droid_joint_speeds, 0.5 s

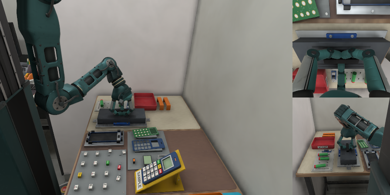R joints -46 -11 121 -40 -99 -112, 298 125 32, 0 0 -100, -84 55 0, 11, tips 0 -8 138, 7 4 138, -22 13 137. Torso joints 742. Base. Camera 280 -575 496, 17 87 -46, 99 -16 5

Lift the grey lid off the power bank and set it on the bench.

[0.08, 0.14, 0.18, -0.02, -0.20, -0.27, 1.00, 0.000, 0.012, -0.010, -0.020, -0.011, -0.017, 0.021, -0.011, -0.015, 0.000, 0.000, 0.000, 0.000]
